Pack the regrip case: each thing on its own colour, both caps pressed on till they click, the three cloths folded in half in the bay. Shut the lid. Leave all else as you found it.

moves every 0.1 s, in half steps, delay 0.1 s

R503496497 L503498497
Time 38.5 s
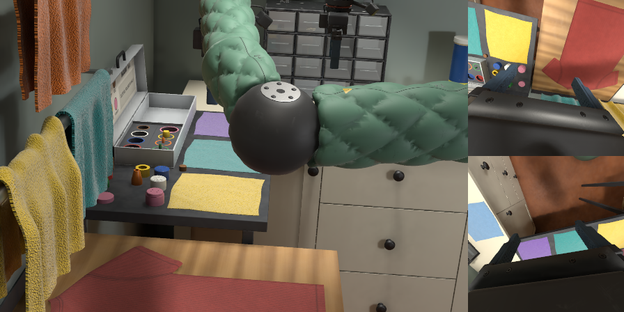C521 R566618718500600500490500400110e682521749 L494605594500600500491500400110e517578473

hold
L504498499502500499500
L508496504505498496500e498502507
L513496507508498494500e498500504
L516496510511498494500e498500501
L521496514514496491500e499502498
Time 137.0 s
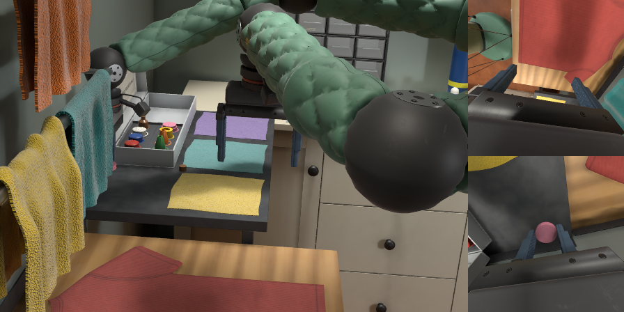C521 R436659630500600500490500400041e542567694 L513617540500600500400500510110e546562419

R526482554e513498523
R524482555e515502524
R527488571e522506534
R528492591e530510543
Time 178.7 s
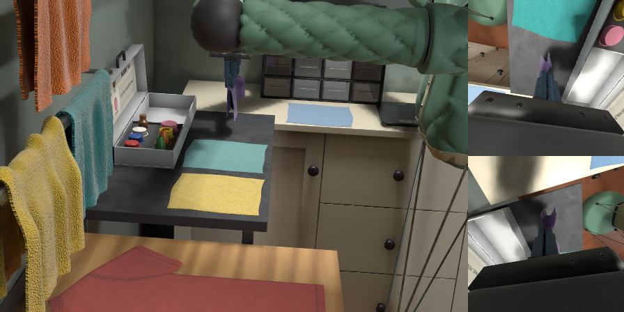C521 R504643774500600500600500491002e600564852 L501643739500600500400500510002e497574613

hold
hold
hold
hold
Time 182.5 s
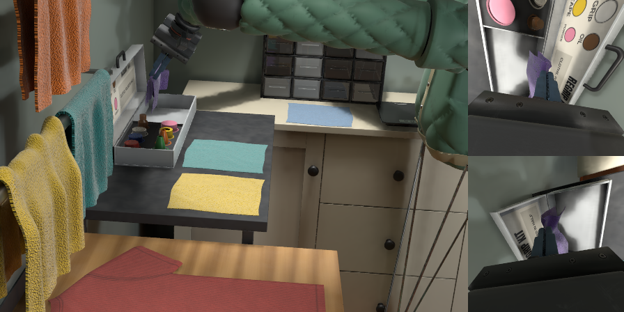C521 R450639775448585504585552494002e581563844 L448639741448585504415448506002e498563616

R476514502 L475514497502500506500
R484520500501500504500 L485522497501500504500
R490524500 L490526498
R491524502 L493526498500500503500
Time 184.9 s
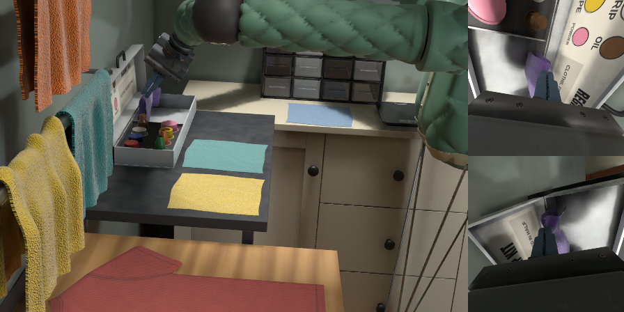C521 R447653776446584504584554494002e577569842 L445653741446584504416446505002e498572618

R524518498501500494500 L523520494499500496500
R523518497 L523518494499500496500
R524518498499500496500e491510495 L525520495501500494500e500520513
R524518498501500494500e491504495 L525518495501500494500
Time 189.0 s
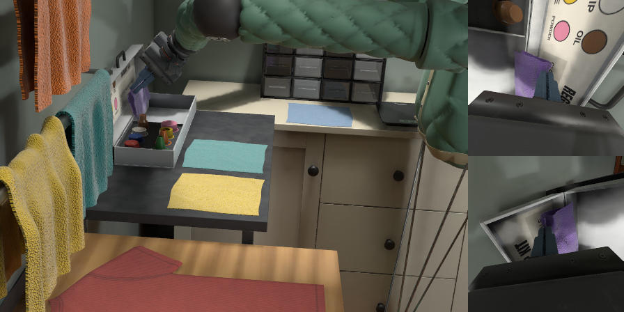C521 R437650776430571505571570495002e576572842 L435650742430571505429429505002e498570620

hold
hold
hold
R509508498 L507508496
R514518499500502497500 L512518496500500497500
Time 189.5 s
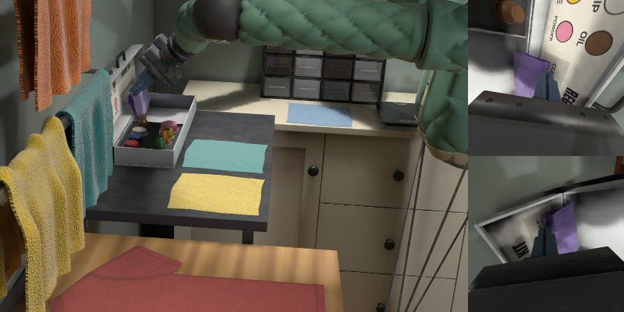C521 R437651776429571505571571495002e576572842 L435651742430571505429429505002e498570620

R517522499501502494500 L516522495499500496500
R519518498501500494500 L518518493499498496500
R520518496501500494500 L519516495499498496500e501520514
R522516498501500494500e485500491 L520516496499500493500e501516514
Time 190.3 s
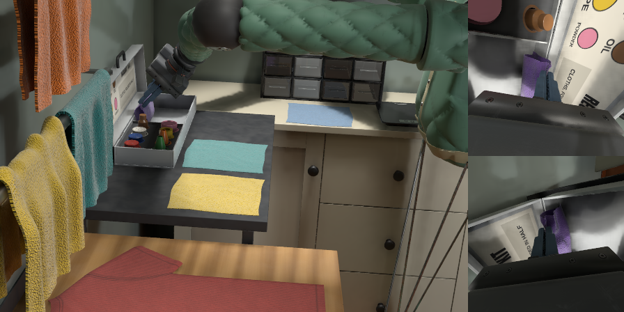C521 R444659776435576504575565495002e578574842 L442659741435576505424435505002e498575620

R526514497500500490500 L526516494500500490500
R527516499500500490500 L527516496498500491500
R527516499500500490500 L527516496498498491500
R530516499500502490500 L527516496500498490500e502520512
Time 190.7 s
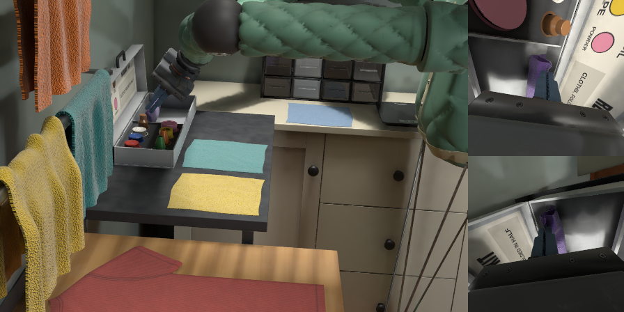C521 R450663775441581504580559495002e579574843 L448663740441581504420441506002e498578619

R530516499500502490500e491502495 L527516496500500490500e502518512
R529516497501500489500 L529516494500500490500
R526512497501500489500 L529514494498500488500
R530520496500500490500 L531520493498500488500
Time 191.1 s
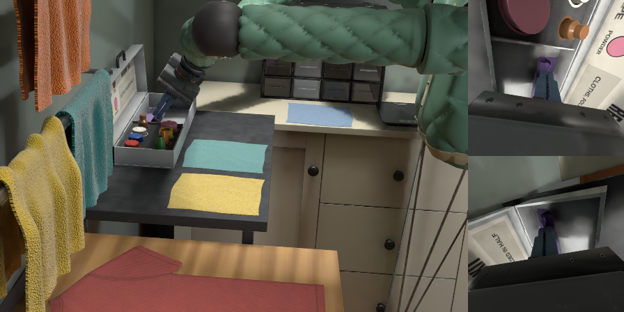C521 R454666775446584504584554494002e579573843 L452666740446584504416446505002e498578618

R527516499499500493500 L526514497498500491500
R526514500501500492500 L523512497499500493500
R522512498 L522510495499500496500
R520510496501500494500 L521512494498500494500
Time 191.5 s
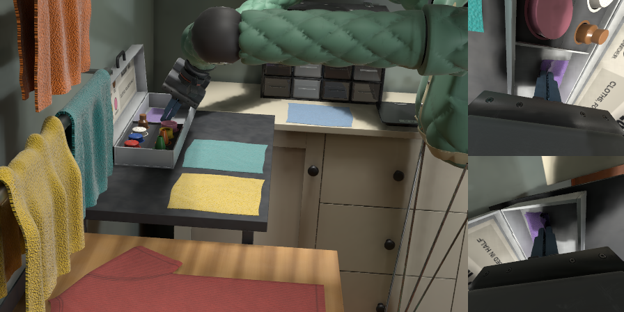C521 R460670775451587503587549494002e580574844 L457670740452588504413452506002e498581618

R522510498499502493500 L522512495499500493500
R520508499499502493500 L520510496499498493500
R514506499 L515506496
R507500499502500499500
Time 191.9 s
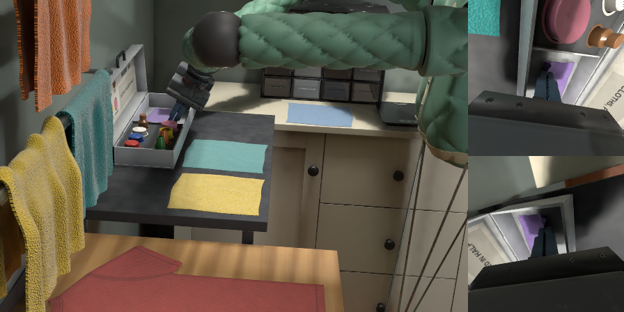C521 R464673775456590503589544494002e581575844 L461674740456590503410456506002e498584618

hold
hold
R494494499500500500514 L497494497500500500514
R492492499 L492492496
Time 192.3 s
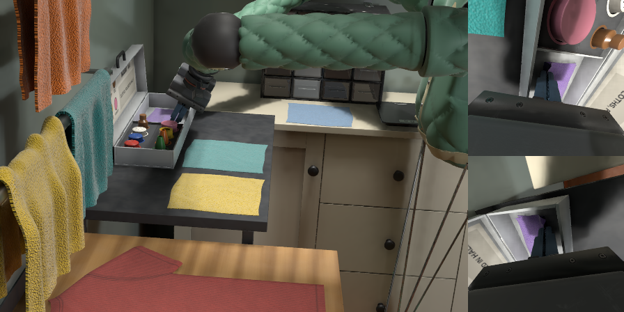C521 R464674775456590503589544494008e581575844 L461674740456590503410456506008e498584618

R494492499 L493492498
hold
R506484498 L507486499e502498509
R512474496 L513474497e501492507
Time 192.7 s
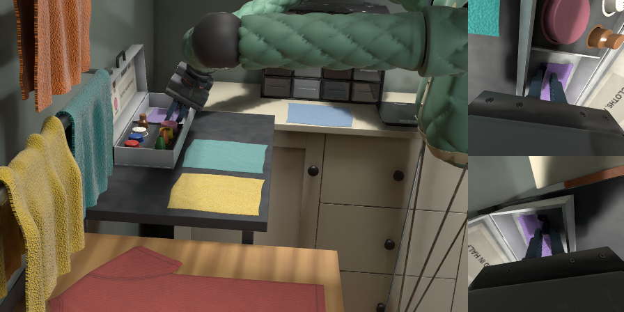C521 R463673775456590503590544494016e580574844 L460673740456590503410456506016e498584618

R515468496 L516468497e501490507
R517468496502500499500 L517466496
R526450497502500496500 L523448497500500497500
R532438495499500493500 L530438496499500493500
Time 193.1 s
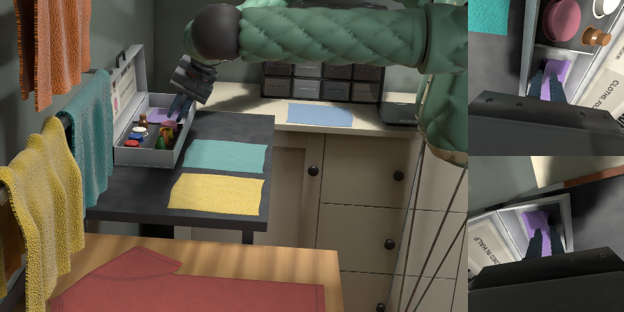C521 R466667775456590503590544494016e583572845 L463667739456590503410456506016e498579617

R525450495e507482502 L525452495
hold
hold
hold
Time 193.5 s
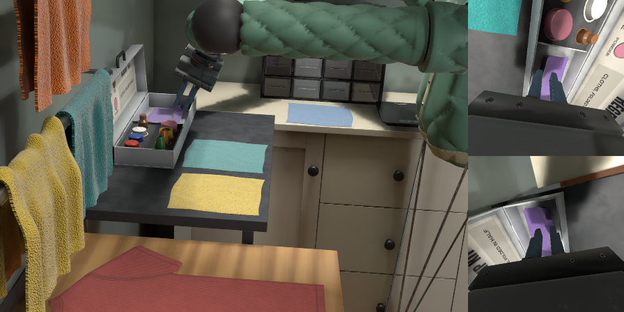C521 R470659774459591503591541494016e587569847 L467659739459591503409459506016e497576615

hold
hold
R538482480501502492524 L538482480501502492524e497500490
R568472457500502484500e493494495 L567472458500502484500e498494466
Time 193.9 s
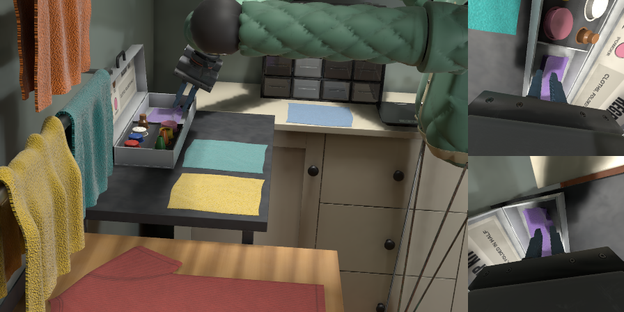C521 R470660774459591503591541494016e587569847 L467660739460591503409460506016e497576615

R570480430499502483500e478494489 L565482431499500483500e496500444
R556502413498500481500e449498475 L553502413498500481500e494516430
R539514406498500481500e431498466 L539514406498500481500e496520423
R538518407498502481500e433502465 L537518406498502481500e499522423
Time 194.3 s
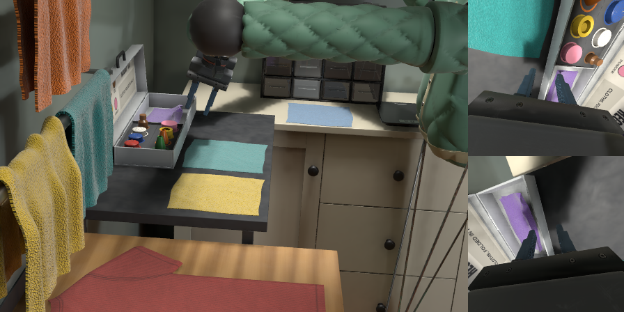C521 R483657760471596503595529493040e584567845 L480657725471596502405471507040e497574602

R542518406498502481500e429504460 L539518406498502481500e502522421
R542512409499500483500e432502460 L542512409498502481500e508520421
R544510408499500483500e428502456 L542508409498500481500e509518423
R544514408499502483500e429508454 L542514406499500483500e514522422
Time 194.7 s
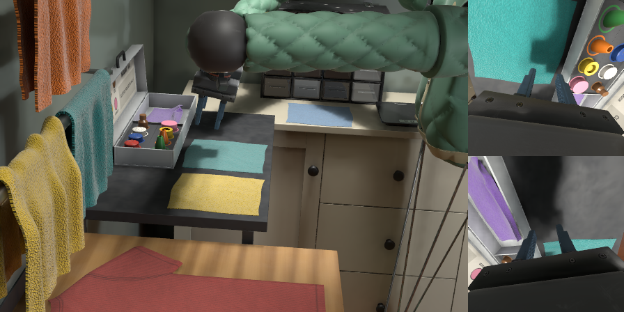C521 R491662741484599502598516491040e571566838 L488661706484599502402484509040e498576584

R544512405498502481500e427510448 L541514405499500483500e517520416
R541518407499502483500e429514447 L538518407498502481500e519522422
R531540418499500486500e431526448 L530540419497502484500e518534436
R519560435497500490500e440538451 L521560437498500488500e515542455
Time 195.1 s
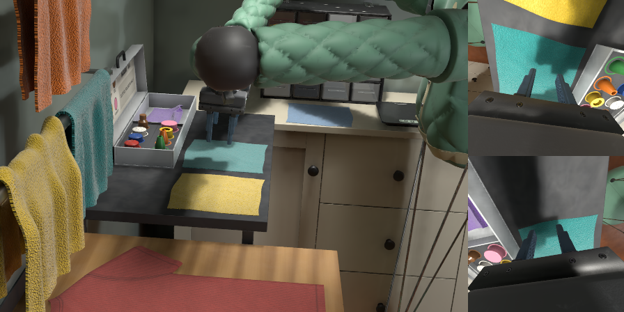C521 R499666722496600502599504490040e557567828 L496665687496600501401496510040e502579566

R511558463498500494500 L512558461
R506538488 L507538487
R504518499 L504518499
R503508500 L503508500
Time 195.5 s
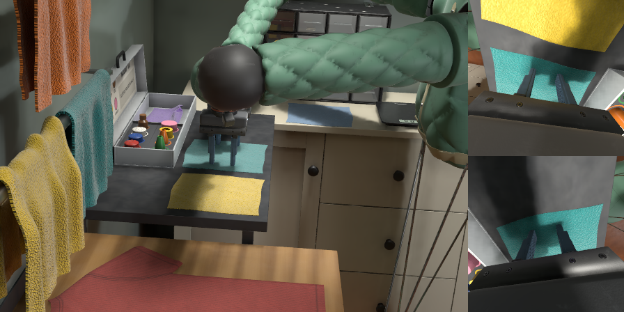C521 R501676716500600501599500490040e550573822 L498676681500600500400500510040e504585559

R502502499 L502504499
R500504497 L500504497
hold
hold
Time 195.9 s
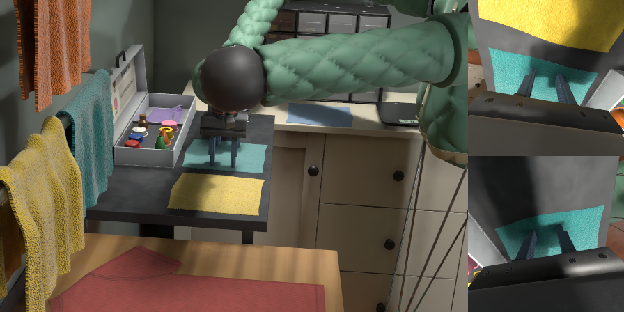C521 R501677716500600500600500490040e549573822 L498677681500600500400500509040e504586560

R500504497500500500494 L502504496500500500494
hold
hold
R503504497500500500497 L500504497500500500497
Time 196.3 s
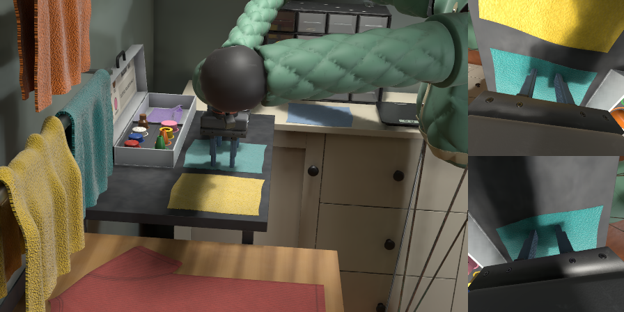C521 R501677716500600500600500490035e549573822 L498677681500600500400500509035e504586559

hold
hold
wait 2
R502498499 L502498499
hold
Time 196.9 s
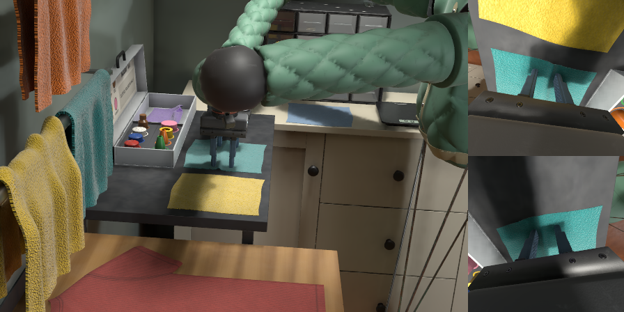C521 R501677716500600500600500490033e549573822 L498677681500600500400500510033e504586559

hold
hold
L503498497500500500503
R502498499500500500494 L503498497500500500494
R503500497 L502500496
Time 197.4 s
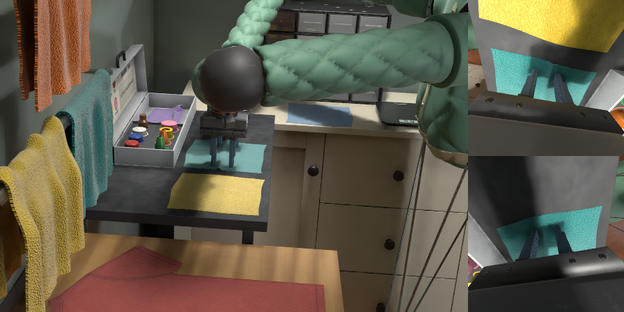C521 R501677716500600500600500490032e549573822 L498677681500600500400500509032e504586560

R505502496 L502502496500500500494
R505502496500500500494 L503502497500500500494
hold
R502502496 L500502497500500500494
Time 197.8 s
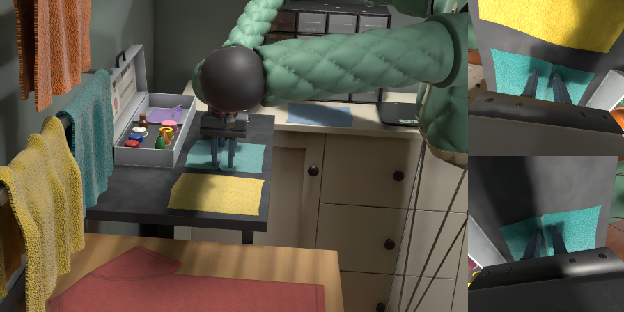C521 R501677716500600500600500490021e549574822 L498677681500600500400500509029e504586559

L500502497500500500497
R502502496500500500494 L502502499500500500494
hold
hold
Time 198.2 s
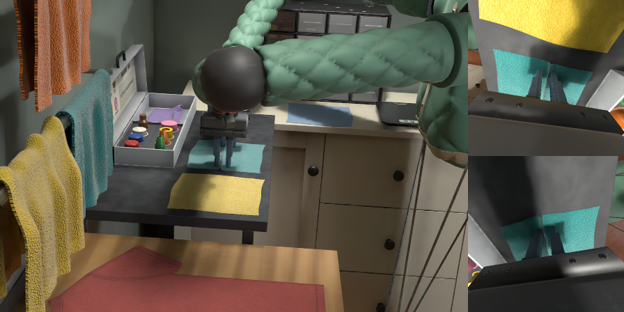C521 R501677715500600500600500490016e549574822 L498677681500600500400500510016e504586560

hold
R503502497500500500494 L502502499500500500494
hold
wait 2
R503502497500500500497 L502502496500500500497
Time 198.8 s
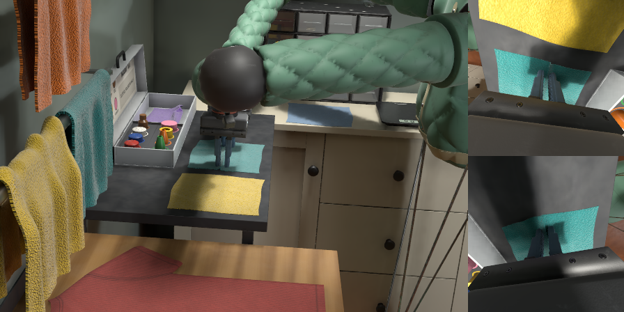C521 R501677715500600500600500490011e549574822 L498677681500600500400500510011e504586560

hold
R503502497 L503502497
hold
R503502497500500500497 L503502497500500500497
hold
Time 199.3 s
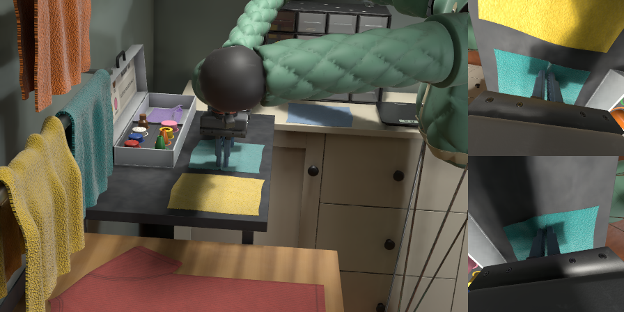C521 R501677715500600500600500490007e549574822 L498677681500600500400500510007e504586560

hold
hold
R503496497500498500497 L503496497502500499497
R503488497 L503490497
R503482497500500500500 L503484497500500500500
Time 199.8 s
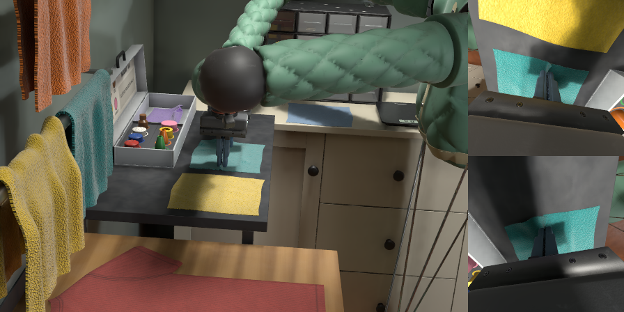C521 R501677715500600500600500491002e549574822 L498677680500600500400500510002e505586559

R503478497500500500504 L503478497500500500504
R503468500 L502466499
R502456499 L502456499
R502450499 L502450499
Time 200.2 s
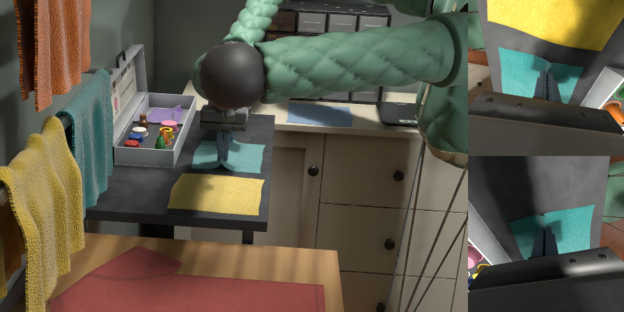C521 R501672715500600500600500491002e550572823 L498671680500600500400500510002e505584558

R503450497e499476498 L503450497e497476500
R502450499 L502452499e498476504
R502450499e499488496 L502452499e500478503
R502452499e500484497 L502450499
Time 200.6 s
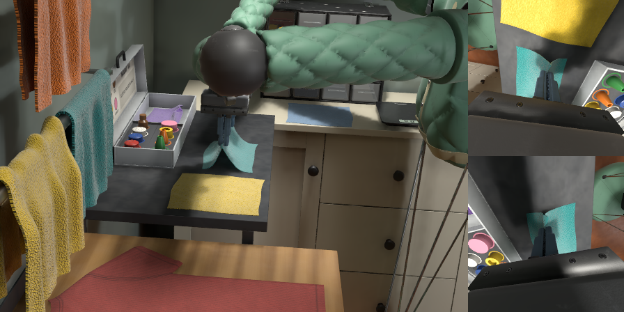C521 R501661715500600500600500491002e552566824 L498662680500600500400500510002e505579558

R503450497 L502450499
R502450496 L503452497
R502450499 L502450499
R501452504 L501452504
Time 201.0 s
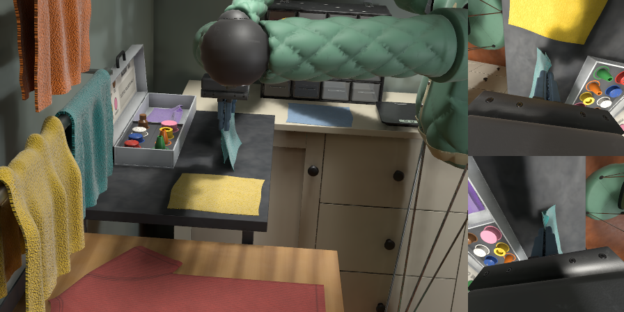C521 R501650715500600500600500491002e554561825 L498650681500600501400500510002e505572556

R500456510 L500456510e496480514
R500456513 L500456513
R499458511 L500458513
R501474507 L499474506
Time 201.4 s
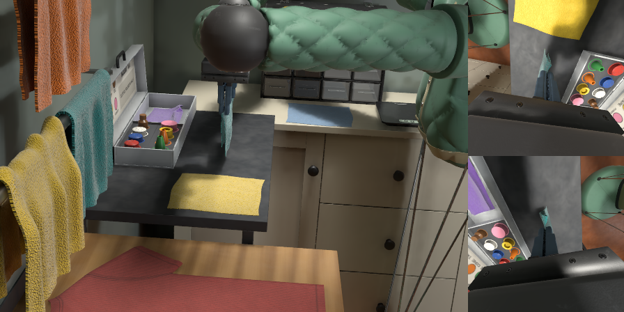C521 R501643718500600500600500491002e557558827 L498643683500600500400500510002e505568558

L502488499
R502496496
hold
L502498499
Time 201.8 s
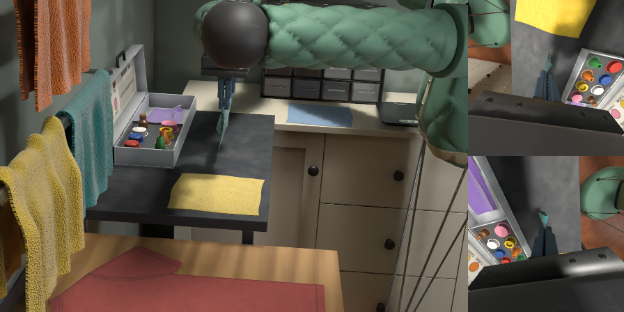C521 R501641718500600500600500491002e558557827 L498641683500600500400500510002e505567558

hold
hold
R502498499 L502498499
R503498497
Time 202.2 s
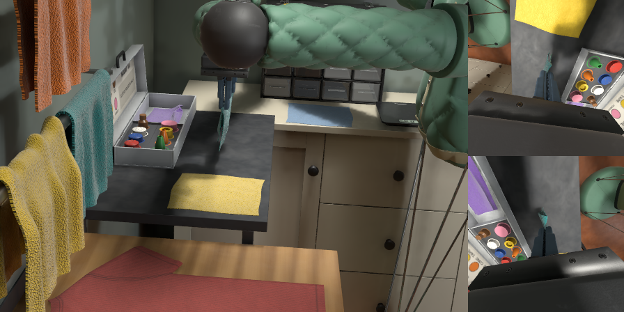C521 R501641718500600500600500491002e558557827 L498641684500600500400500510002e505567559

R503498497
hold
hold
hold
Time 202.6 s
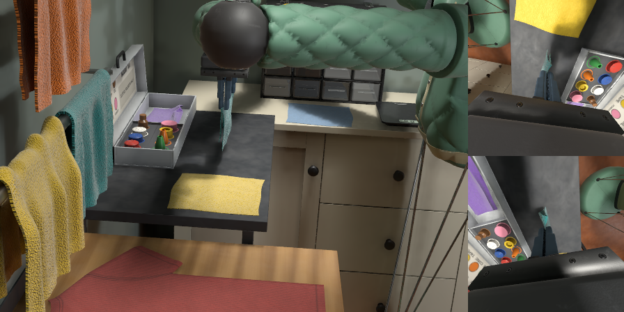C521 R501641718500600500600500491002e558557827 L498641684500600500400500510002e505567559

hold
hold
hold
hold
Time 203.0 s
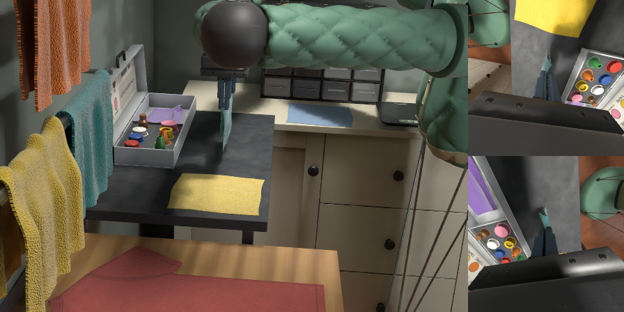C521 R501641718500600500600500491002e558557828 L498641684500600500400500510002e505567559

hold
hold
R500496531e518504516 L501496530
R496492565501500502500e542504533 L499494565500500503500
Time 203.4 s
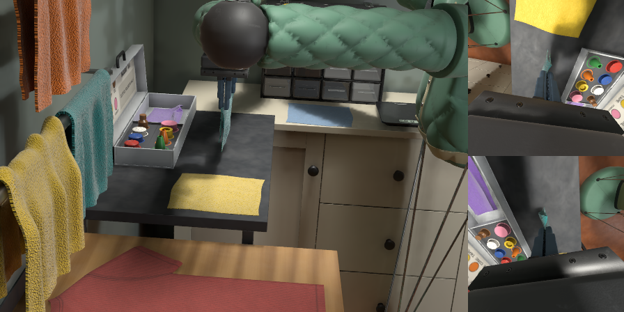C521 R501641719500600500600500491002e558557828 L497641684500600500400500509002e505567559

R497490585500500503500e557506541 L500492585
R497492585 L499490584500498503500
R496492581501498502500 L497490582e483502586
R495490576503498503500 L496490578503498503500e486502584
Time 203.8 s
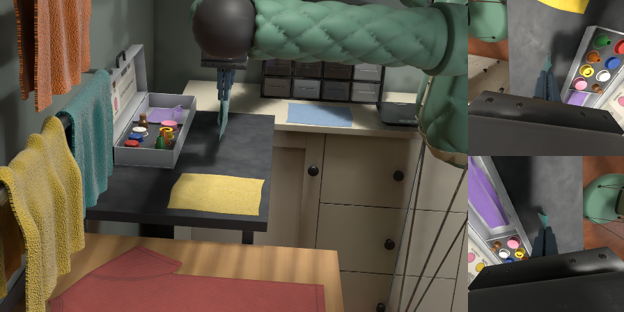C521 R500640739499600500600501492002e573558838 L497640704499600500400499509002e500566578

R495490576 L497490575e489504584
R496490581 L499492578501498504500e491508590
R498492579501498502500 L499492581e493508586
R495492579501498504500 L498492579501498504500e495510586
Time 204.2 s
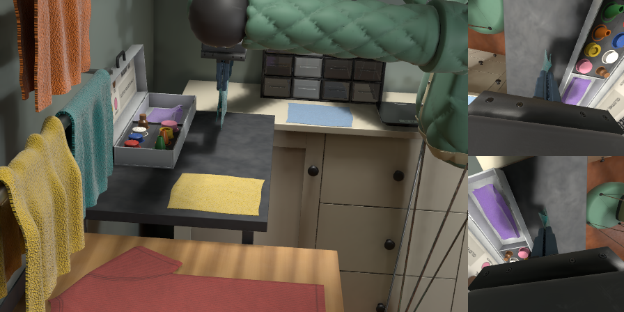C521 R498639755497600500600503493002e585560845 L495639720497600500400497508002e498566595

R482490566502498509500 L483490568501498507500e498502571
R472494548502500512500 L472494548502500512500e501498558
R463490540501500514500 L463490540503500513500
R461490537503500516500 L459492536503500516500
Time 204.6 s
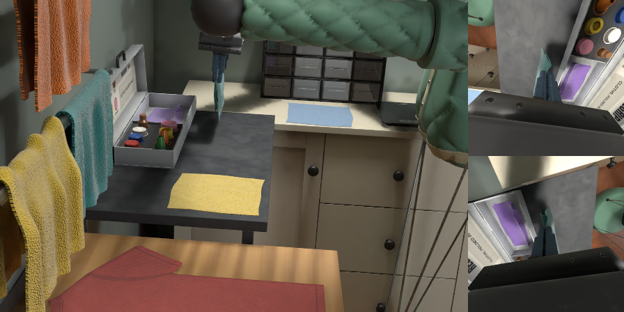C521 R494638766491600501599509493002e591561848 L491638732492600500401492507002e497564605

R449494529504500520500 L449494529502500522500
R436496516502500524500 L436496516503500526500
R428498507501500527500e474504490 L429498508503500526500
R425496507503500529500e474504490 L425498507503500529500
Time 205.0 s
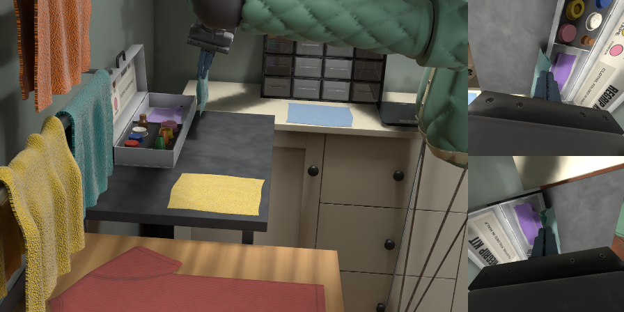C521 R480637772475597502597525493002e592563848 L477637737475597502403475507002e498562611

R425494507503500529500e474504490 L427494508503500529500
R428494507503500529500e474508490 L427494508503500529500
R428494507501500527500e470512488 L428496507501500527500
R431498507501500527500e469512487 L431498507503500526500
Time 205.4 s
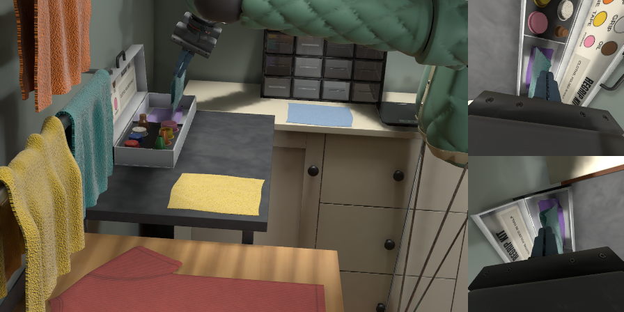C521 R464637774457590503590543494002e588563847 L461637739457590503410456506002e498559614

R437508505502500524500 L440508505502500524500
R447520502503500523500 L448520503502500522500e500522526
R454528501502500522500 L454528501502500522500e500524526
R457526501501500520500 L457528501502500519500e501526523
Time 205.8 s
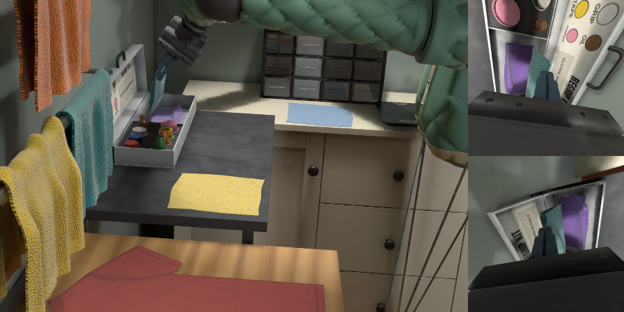C521 R453640775444583504583556495002e584565845 L451640740445583504417444506002e499560616

R463524502501500517500 L462526500503500516500e500528526
R469516500502500512500 L470516501502500512500
R473514499500500510500 L473514499502500512500
R473510499500500510500 L474512500500500510500
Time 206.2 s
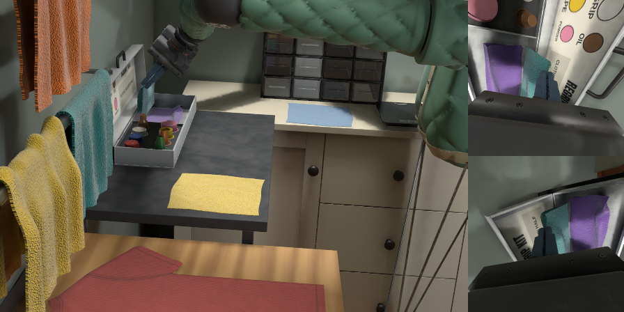C521 R444646776435576504576565495002e580570844 L442646741435576505424435505002e498563619

R479508499502500509500 L479508499501500507500
R486504499501500507500 L484504500501500507500
R489500499501500507500 L487502497501500507500
R490500500 L492500499
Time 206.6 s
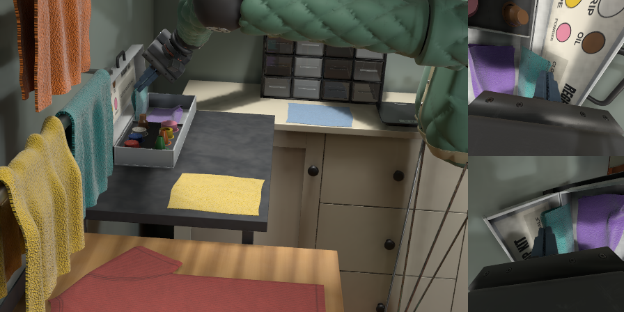C521 R440648776431572505572569495002e578572843 L438648741431573505427431505002e498565621

R494500499 L494498499500500503500
hold
hold
hold
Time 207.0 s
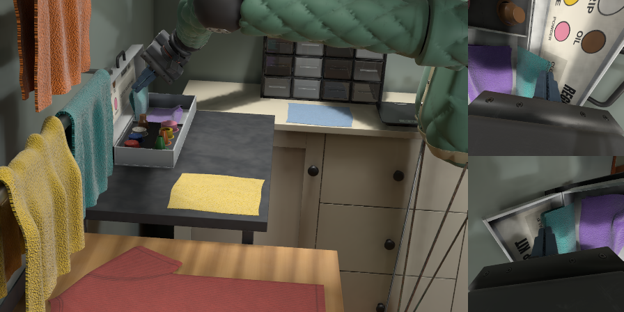C521 R439648776431572505572569495002e578572843 L437648741431572505428431505002e499565621

hold
L502496496
L502496493
hold
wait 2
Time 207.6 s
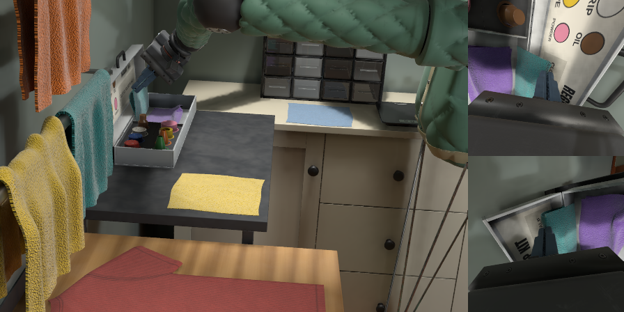C521 R439648776431572505572569495002e578572843 L437648741431572505428431505002e498565620

hold
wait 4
R513508497 L513506497502500499500
R523520497500500497500 L523518497500500497500
R523526497499500496500 L523526497499500496500
